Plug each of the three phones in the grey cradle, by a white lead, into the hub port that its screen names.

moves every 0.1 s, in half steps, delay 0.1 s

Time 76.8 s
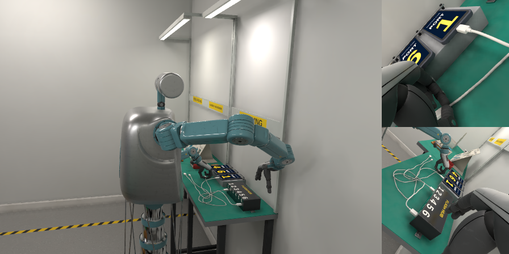C511 R583622548498599512479488597096t515488623i521606624m504606625e540545486 L526673692500600500400500494000t518461606i519447608m506457570e440634659

L499482498496538501500m500500497
L498492500494538501500m500500497
L498494500494538499500
L499494498494540499500m500500497
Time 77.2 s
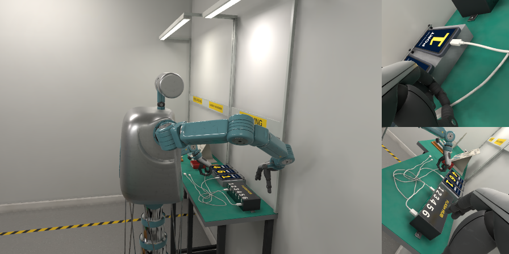C511 R583622548498599512479488597096t515488623i521606624m504606625e540545486 L526669691500600497402501521000t518461606i520447608m506457566e441630669

L499494498496540499500
L499494498496538501500
L499496498494538501500t501489494m500499499
L499496498494538501500
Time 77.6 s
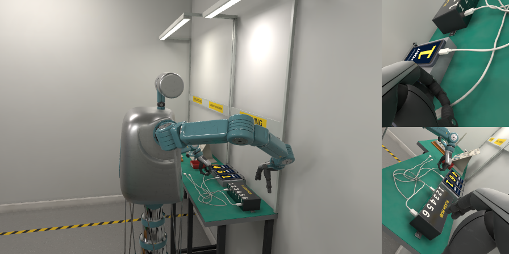C511 R583622548498599512479488597096t515488623i521606624m504606625e540545486 L526668691499600495411502545000t518461606i520447608m506457564e444627675

L499496498494540499500
L499496498494540499500
L499496498496538501500
L499496498496538501500
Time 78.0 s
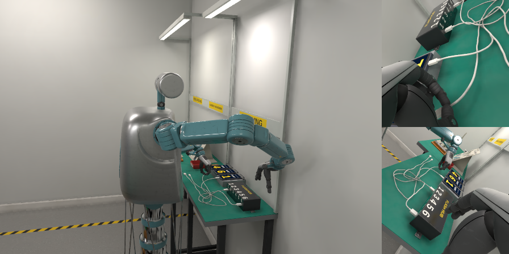C511 R583622548498599512479488597096t515488623i521606624m504606625e540545486 L525668690498600491428505569000t518461607i520447609m506456563e449624681

L499496498494538499500
L500496498494538499500e542486512
L503496497496538501500
L509496498496534501500
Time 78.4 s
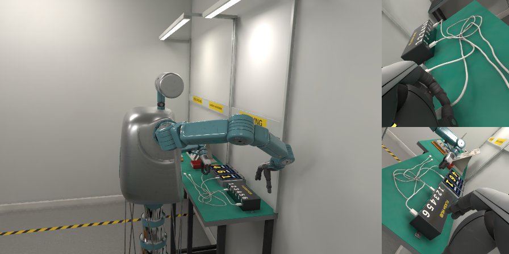C511 R583622548498599512479488597096t515488623i521606624m504606625e540545486 L525667689495599488453508588000t518461607i520447609m506456563e459619685

L514496501496528499500
L522498503498516500500
L524502503
L516502502
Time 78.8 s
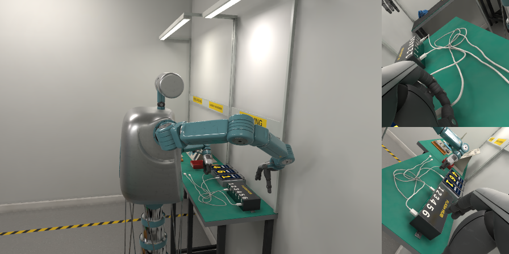C511 R583622548498599512479488597096t515488623i521606624m504606625e540545486 L528666690492599487468510594000t518461607i520447609m506456563e468616686

hold
hold
hold
L508500500
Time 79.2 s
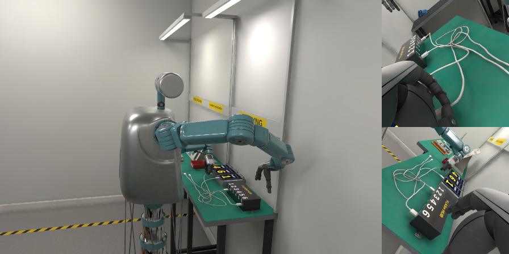C511 R583622548498599512479488597096t515488623i521606624m504606625e540545486 L530666690492599487468510594000t518461607i520447609m506456563e469616686

L515500499
L515500499
L510500500
L508500502
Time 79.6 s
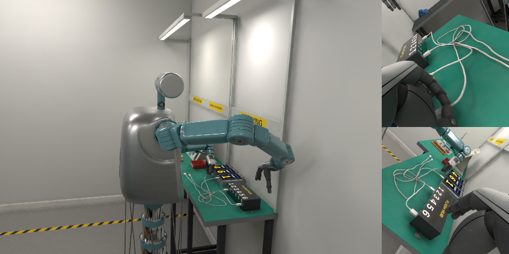C511 R583622548498599512479488597096t515488623i521606624m504606625e540545486 L532666690492599487468510594000t518461607i520447609m506456563e471615686

L507500504
L509496504496502499500
L512494503493502496500
L516494504493500496500
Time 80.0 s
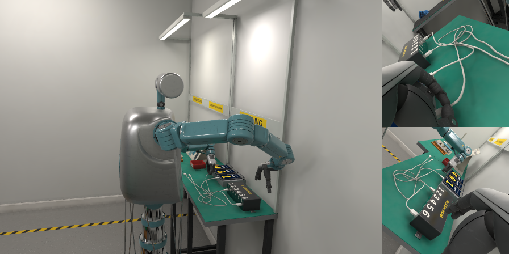C511 R583622548498599512479488597096t515488623i521606624m504606625e540545486 L533666690492599485469512594000t518461607i520447609m506456563e473614686

L517496506493500496500
L519496508493500496500
L522496509495500497500
L525496508495500497500
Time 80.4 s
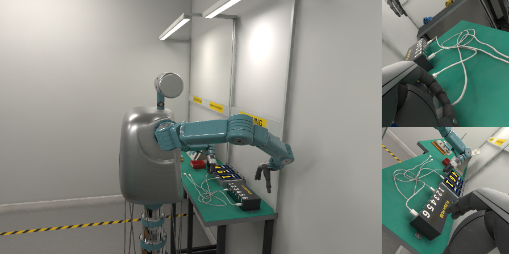C511 R583622548498599512478488597096t515488623i521606624m504606625e540545486 L534666691494598480469517593000t520461607i520447609m506456563e476612686

L523496507
L523496507495500495500
L521496505495498495500
L516496504499498498500
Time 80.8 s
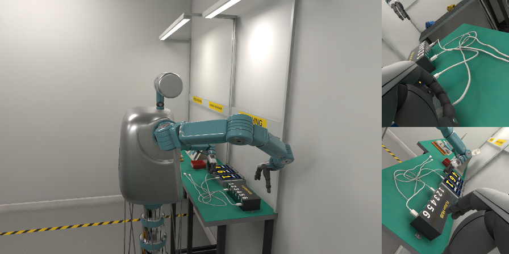C511 R582622548498599512478488597096t515488623i521606624m504606625e540545486 L535666691495597476470521593000t520461607i520447609m506456563e480609687

L510496502502498499500
L502496500504498499500
L496498499504498501500
L496498499
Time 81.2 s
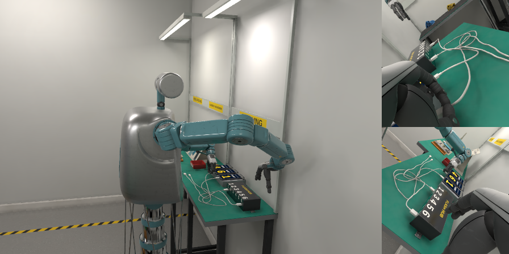C511 R583622548498599512479488597096t515488623i521606624m504606625e540545486 L535666691496597478470520593000t520461607i520447609m506456563e478611687

hold
hold
hold
hold
Li502511493m500499499
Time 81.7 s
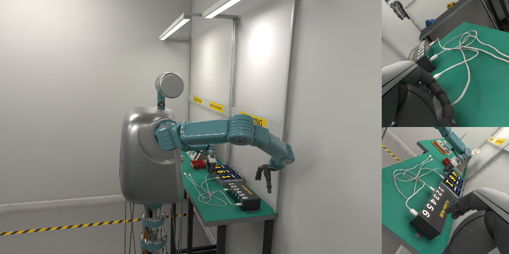C511 R583622548498599512479488597096t515488623i521606624m504606625e540545486 L535665691495597478469520593000t519461607i519447609m506455563e476611687

Lt500493495i501507494m500500502
Lt499500498i500499497m500500503
Lt499506500i499493499m500501509
L500500500t499507501i499492500m500501506
Lm500500503
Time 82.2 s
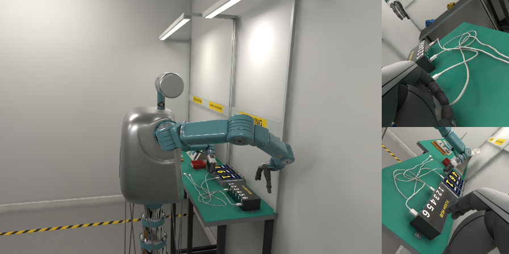C511 R583622548498599512479488597096t515488623i521606624m504606625e540545486 L534665691495597478469519593000t518464606i518443608m506456569e476612687

Lt500502500i500498500m500500502
Lm500500502
L498498500502498500500m500500503
L490482498502488500500
L481468495500478500500m500500502
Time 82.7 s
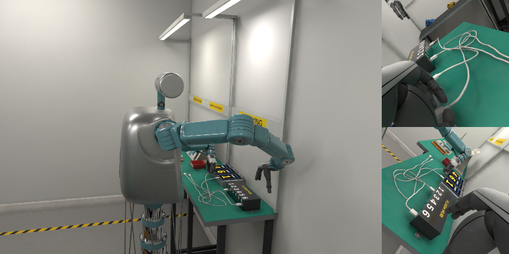C511 R583622548498599512479488597096t515488623i521606624m504606625e540545486 L534665691495598479468519593004t517467606i518439608m506457573e473613687

L475472492502468500500e421524506
L475486492503464503500e419524502
L474496490503462503500
L474500490503462503500
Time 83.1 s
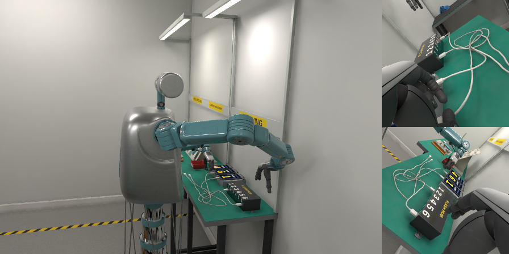C511 R583622548498599512479488597096t515488623i521606624m504606625e540546486 L529660689499598480447516583004t517467606i518439608m506457574e457618687

L470500489505462503500
L468502488505464503500
L470502489505464503500
L470502489505462503500
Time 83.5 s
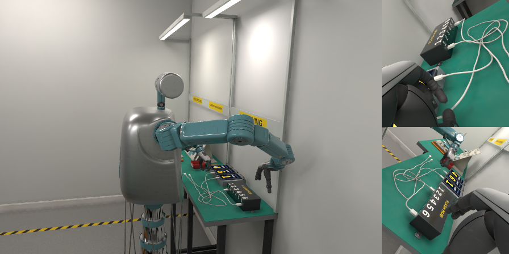C511 R583622548498599512479488597096t515488623i521606624m504606625e540546486 L524660687501599484428512568004t517467606i518439608m506457574e445621684

L470502489505462503500e442516460
L470502489505462503500e449516455
L472502489505464503500e456518451
L474502490505464503500e463520446
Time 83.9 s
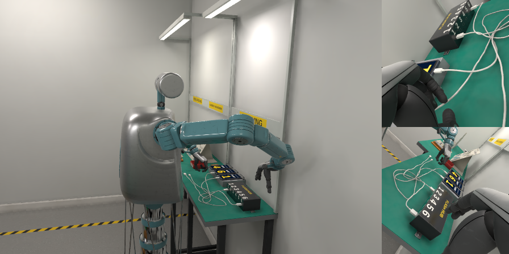C511 R583622548498599512479488597096t515488623i521606624m504606625e540545486 L517661685503599489410507543004t517467606i518439608m506457574e430626674

L477500493505462503500
L479500493505462503500
L481502492505462503500
L483502492505462503500
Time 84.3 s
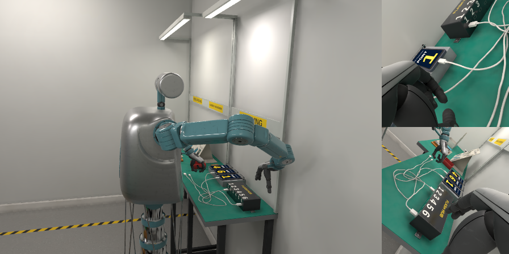C511 R583622548498599512479488597096t515488623i521606624m504606625e540545486 L512661683503600493401504517004t517467606i518439608m506457574e424629663

L485502493505464503500
L487500495505464503500
L491500496505462503500
L493500496505464503500
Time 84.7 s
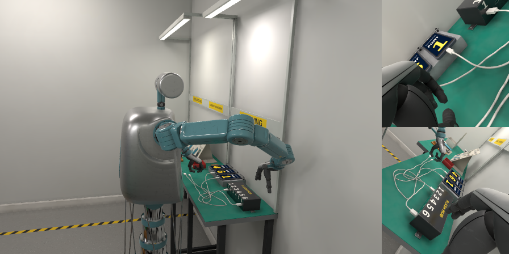C511 R583622548498599512479488597096t515488623i521606624m504606625e540545486 L509661682502600498401502489004t517467606i518439608m506457574e422631651

L497500497503478503500
hold
hold
hold
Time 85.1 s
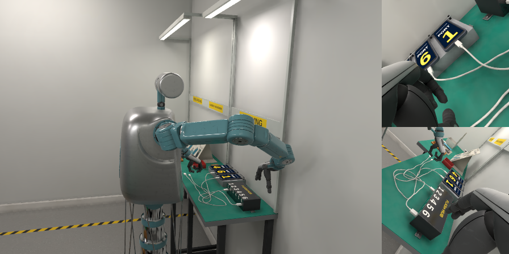C511 R583622548498599512479488597096t515488623i521606624m504606625e540545486 L508661682501600500403501476004t518467606i518439608m506457574e423632647

B500501500
B499510500
B498525501
B497540502
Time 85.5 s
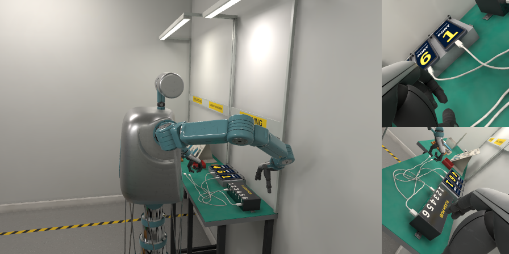C511 R583622549497599512479488597096t515488623i521606624m504606625e539545487 L508661683500600500403500476004t518467606i518439608m506457574e422632648

B497547503
B497545503
B497534502
B499517500
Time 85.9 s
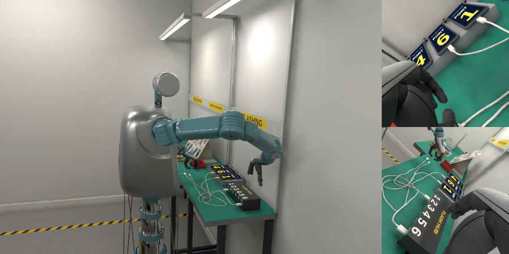C511 R577622571497599511478488597096t515488623i521606624m504606625e534545509 L500661704501600500403500475004t518467606i518439608m506457574e415632669

hold
hold
hold
hold
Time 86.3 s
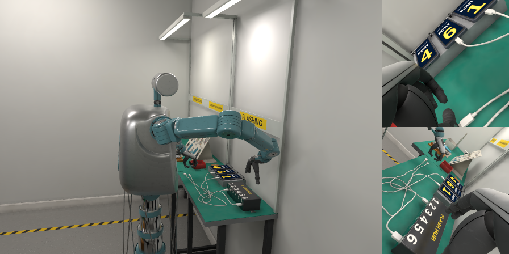C511 R576622572497599512478488597096t515488623i521606624m504606625e534545509 L500661705500600500403500475004t518467606i518439608m506457574e415632670

hold
hold
L500500498
hold
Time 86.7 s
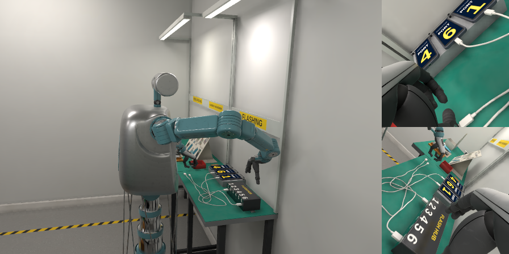C511 R576622572497599512478488597096t515488623i521606624m504606625e534545509 L500661705501600500403500475004t518467606i518439608m506457574e415632670

hold
hold
L502520492500502500500
L503542486
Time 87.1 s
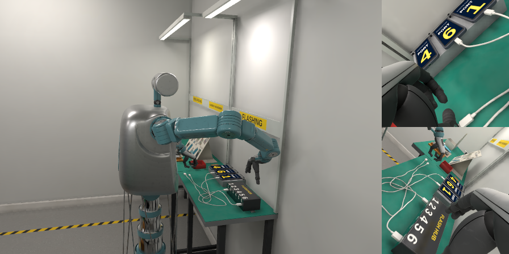C511 R576622572497599512478488597096t515488623i521606624m504606625e534545509 L500661705501600500403501475004t518467606i518439608m506457574e415632669

L501556486500502502500
L501558488500502502500
L501548494500502500500
L500532498e494498499
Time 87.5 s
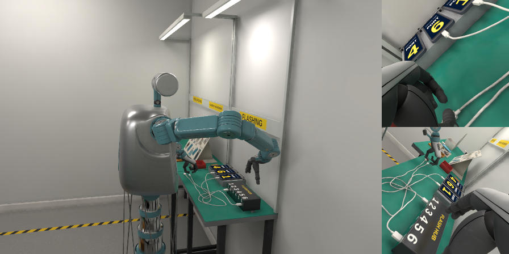C511 R576622572497599512478488597096t515488623i521606624m504606625e534545509 L500673703499600500403499477004t518467606i518439608m506457574e415633665

L500516500
hold
Lt500502503
hold
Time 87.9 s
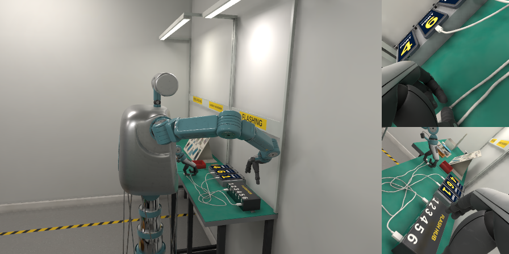C511 R576622572497599512478488597096t515488623i521606624m504606625e534545509 L501675703500600500403500477002t517465604i518439608m506457574e414632665

hold
Lt501503504
Lt501504505
hold
Li500501500
Lt500498502i500505500
hold
Lt500498502i501505500
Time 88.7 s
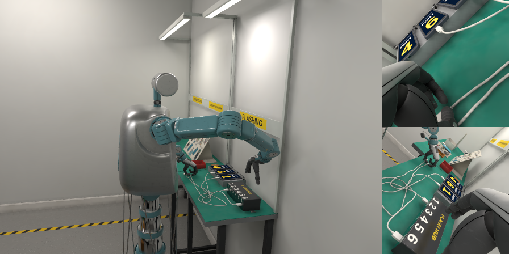C511 R576622572497599512478488597096t515488623i521606624m504606625e534546509 L501675703500600500403500477000t518463605i518441608m506457574e414632665

Li501505500
Li501505499
Lt500501502i500504499
Lt500500503
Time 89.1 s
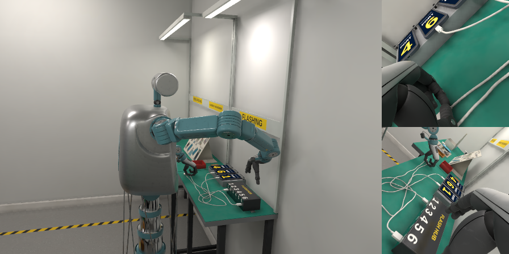C511 R576622572497599512478488597096t515488623i521606624m504606625e534545509 L501675703500600500403500477000t518460604i519447608m506457574e414632665

Lt500499502i500502500
Li500500501
Lt500499502
Lt500499502i500500499
hold
Lt501502501i501504498
Lt501498499i501508496m500500497
Lt502495498i502511494
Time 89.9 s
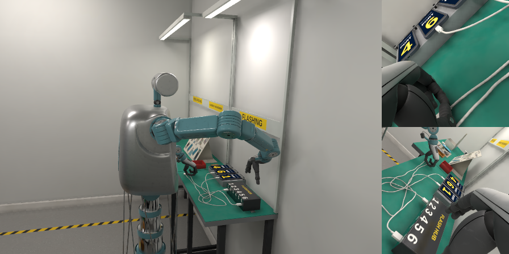C511 R576622572497599512478488597096t515488623i521606624m504606625e534545509 L501675703500600500403500477000t517458604i519447608m506457574e414632665

Lt502494498i502510494m500500497
L500496502500508500500t502495499i502508496m500500497
L503476503500522500500t501498500i501505497m500500497
L507468504500532500500t500498500i499503498m500500497
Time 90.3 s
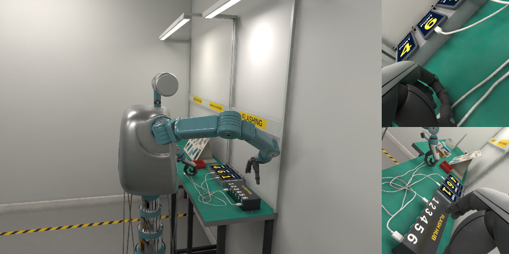C511 R576622572497599512478488597096t515488623i521606624m504606625e534546509 L501673703500600500401500484000t518459605i522449608m506457569e414632669

L511474507498536501500t500497499i498504498
L515486508496538501500i500505497
L516492510496538501500t501496498m500499499
L516494510498538501500t501495498i501506496
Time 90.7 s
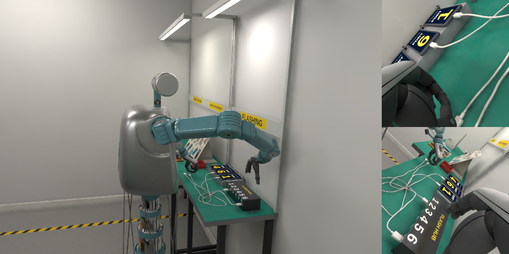C511 R576622572497599512478488597096t515488623i521606624m504606625e534545509 L504669704499600498401499511000t517459605i520449608m506456567e416630683

L518494510498538501500i501507496m500500499
L520494511496540501500t501496499i501505497m500500497
L520496511496540501500t501500500i500502499
L520496511496538501500i499501499m500500499
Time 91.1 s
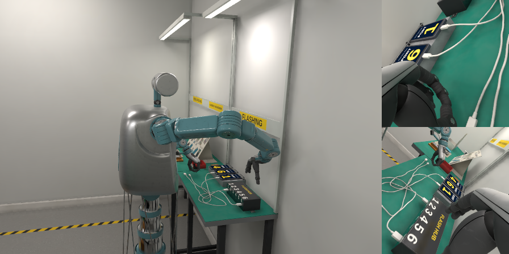C511 R576622572497599512478488597096t515488623i521606624m504606625e534545509 L508668706497600497408499540000t518459606i521449608m506456565e422627695

L520494511498538501500m500500502
L520494511498538501500t500499499m500500503
L520496511498538501500
L520496511496538501500
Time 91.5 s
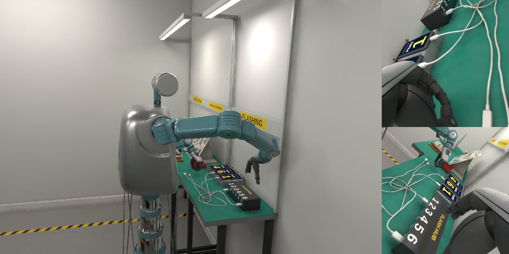C511 R576622572497599512478488597096t515488623i521606624m504606625e534545509 L512667709495600496423499564000t518460605i520449608m506456567e432623704

L520496511496538501500m500500501
L519496509498538501500
L517496508498538501500
L517496508498538501500
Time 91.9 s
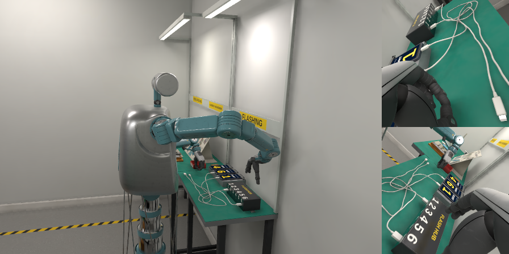C511 R576622572497599512478488597096t515488623i521606624m504606625e534545509 L515666710493600495441500581000t518460605i520449608m506456568e440620708

L517498508496538501500
L519498507498534501500t500499500
L525500508498526501500
L529500509500516502500t500499500
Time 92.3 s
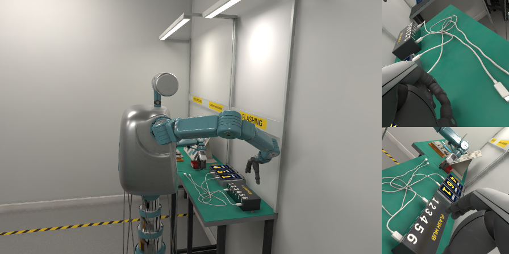C511 R576622572497599512478488597096t515488623i521606624m504606625e534545509 L519666712491599495464502593000t517460605i520449608m506456568e452616712

L529502507t500499500
L521502505t501500500
L510502502
Li500501499
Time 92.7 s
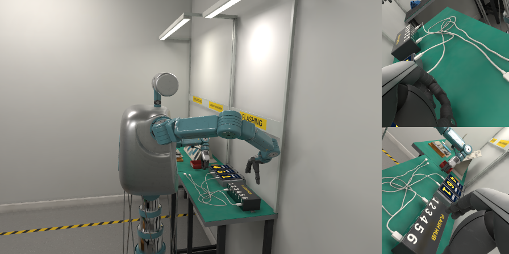C511 R576622572497599512478488597096t515488623i521606624m504606625e534545509 L524666714490599495468502595000t518460605i520449608m506456568e461613712

Lt500499500
hold
L498500500500490500500t500501500i500500499m500500501
L492498498502476499500t500505501i500495500m500501503
L486498497502466499500t500509502i499490500m500501505
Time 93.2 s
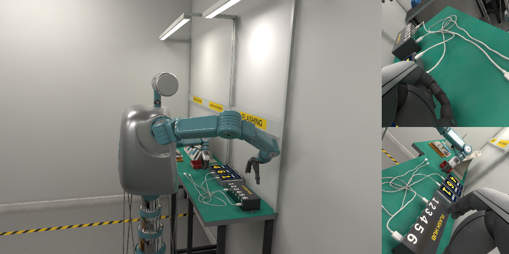C511 R576622572497599512478488597096t515488623i521606624m504606625e534545509 L524666713490599495463501593000t518461605i519448608m507456569e458615712

L484496496502464499500t500508501i499489500m500500505e447522491
L482496496502464499500i499493500
L481496493502464499500
L477496494502464499500
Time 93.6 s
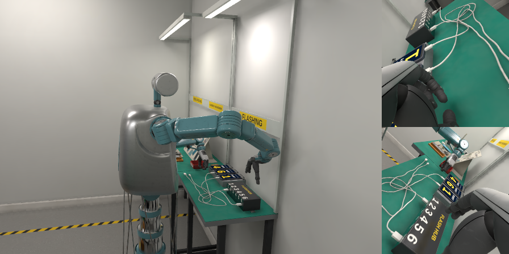C511 R576622572497599512478488597096t515488623i521606624m504606625e534545509 L521665713492600495443500582007t518469606i518437608m507456574e449618710

L475496492502464499500
L473496492502464499500t500499500i500501500
L471494491502462500500
L469494491502462500500
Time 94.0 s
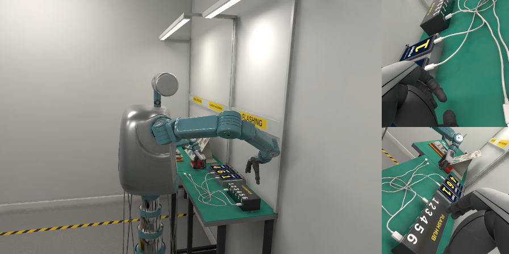C511 R576622572497599512478488597096t515488623i521606624m504606625e534546509 L516664711495600495423499564008t518469606i518437608m507456574e436621707

L467494490502464499500
L467494490504464499500
L469494491504464499500
L471494491502464499500
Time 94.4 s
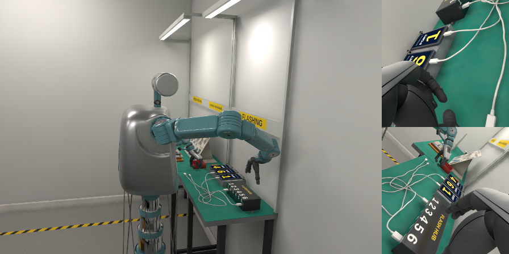C511 R576622572497599512478488597096t515488623i521606624m504606625e534546509 L509663709497600496407498537007t518468606i518437608m507456574e421624699

L473494492502464500500
L477494492502464500500
L481496493502464499500
L483496494502464499500e487522435
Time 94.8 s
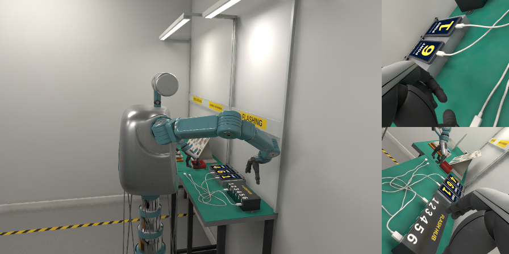C511 R576622572497599512478488597096t515488623i521606624m504606625e534545509 L503661707498600497401499511007t518468606i518437608m507456574e414626690

L485496494504464499500e500528422
L487498495504464499500e506524425
L489500495502464500500
L492500498502472500500
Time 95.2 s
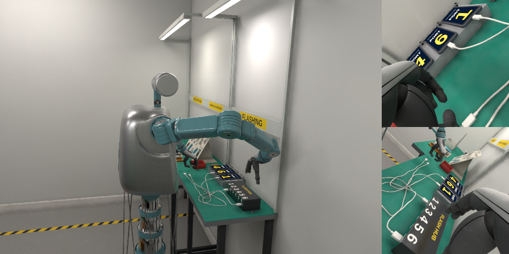C511 R576622572497599512478488597096t515488623i521606624m504606625e534546509 L500661706500600499401500484007t518468606i518437608m507456574e414631674

hold
hold
hold
hold
hold
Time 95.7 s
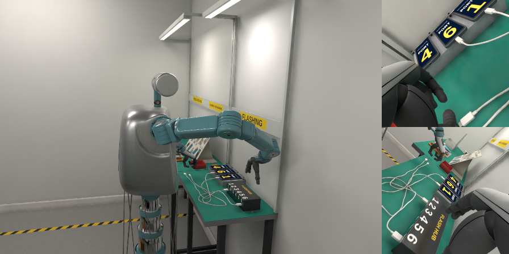C511 R576622572497599512478488597096t515488623i521606624m504606625e534546509 L500661706500600500403500476007t518468606i518437608m507456574e414632672

L500500498
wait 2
L500504498
L502522490500502500500
L504540482500504500500
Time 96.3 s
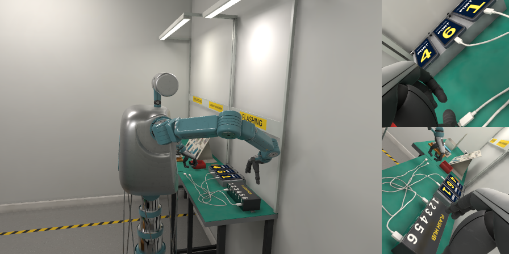C511 R576622572497599512478488597096t515488623i521606624m504606625e534546509 L500663705500600500403500476007t518468606i518437608m507456574e414632671

L505554481
L504558484500502500500
L502548490e495498488
L501534496
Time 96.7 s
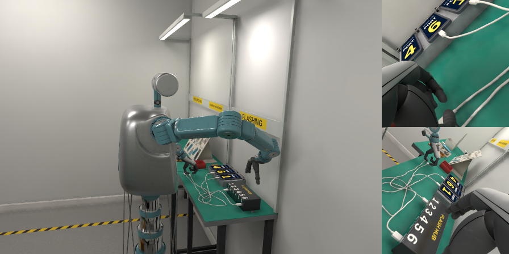C511 R576622572497599512478488597096t515488623i521606624m504606625e534545509 L501674702500600500402500478007t518468606i518437608m507456574e413632666

L498518500
hold
hold
Lt500496500i500505500
hold
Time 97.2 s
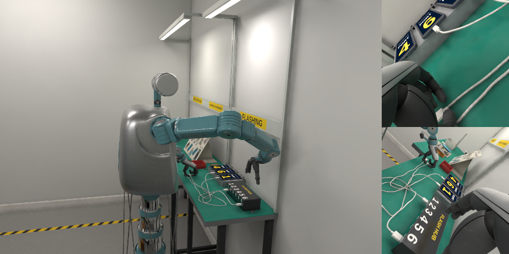C511 R576622572497599512478488597096t515488623i521606624m504606625e534545509 L501676702500600500402500478006t518468606i518438608m507456574e413632666

Li500505500
Lt500497500i501505500
Li501505500
Lt500498500i501505501
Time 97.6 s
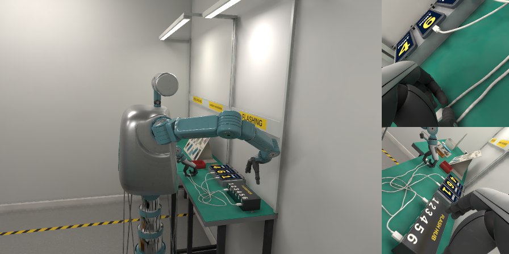C511 R576622572497599512478488597096t515488623i521606624m504606625e534545509 L501676702500600500402500478000t518464607i519444608m507456574e413632666

Lt500498500i500504500
Lt500497500i499500500
Lt500497498i500504498
Lt501496497i501505498m500500497
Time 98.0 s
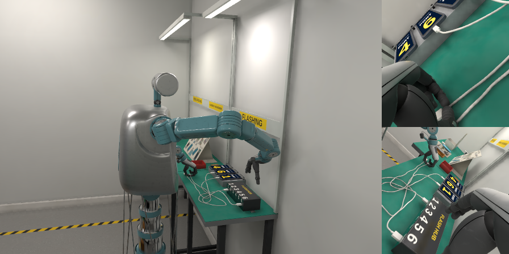C511 R576622572497599512478488597096t515488623i521606624m504606625e534545509 L501676702500600500402500478000t518463607i519447608m507456574e413632666

L501490502500506500500
L505472503500520500500t500496497i501506497m500500497
L509464506500530500500t500495497i501506496m500500497
L510474509498536501500t500494497i501506496m500500497
